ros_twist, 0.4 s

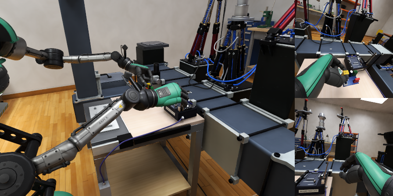R 694 -110 919, 60 47 -65, 80 -27 54, 3, tips 15 38 124, 21 56 125, 4 56 125, -12 56 122, -28 59 110. L 670 163 887, 8 -76 -65, -99 -12 2, 2, tips 15 -35 124, 16 -59 125, 7 -45 63, -10 -43 56, -22 -42 50. Base. Camera 394 -696 1221, 27 87 -42, 95 -31 -3

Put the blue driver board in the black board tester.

right_twist: {linear: {x: 0.000, y: 0.000, z: 0.000}, angular: {x: 0.00, y: 0.00, z: 0.00}}
right_gripper: {position: 0.003}
right_thumb: {thumb_x: 0.000, thumb_y: 0.000, thumb_z: 0.000}
right_index: {index_x: 0.000, index_y: 0.000, index_z: 0.000}
right_middle: {middle_x: 0.000, middle_y: 0.000, middle_z: 0.000}
right_ring: {ring_x: 0.000, ring_y: 0.000, ring_z: 0.000}
right_little: {little_x: 0.000, little_y: 0.000, little_z: 0.000}
left_twist: {linear: {x: 0.000, y: 0.000, z: 0.000}, angular: {x: 0.00, y: 0.00, z: 0.00}}
left_gripper: {position: 0.000}
left_thumb: {thumb_x: 0.000, thumb_y: 0.000, thumb_z: 0.000}
left_index: {index_x: 0.000, index_y: 0.000, index_z: 0.000}
left_middle: {middle_x: 0.000, middle_y: 0.000, middle_z: 0.000}
left_ring: {ring_x: 0.000, ring_y: 0.000, ring_z: 0.000}
left_little: {little_x: 0.000, little_y: 0.000, little_z: 0.000}
cmd_vel: {linear: {x: 0.047, y: 0.000}, angular: {z: 0.005}}
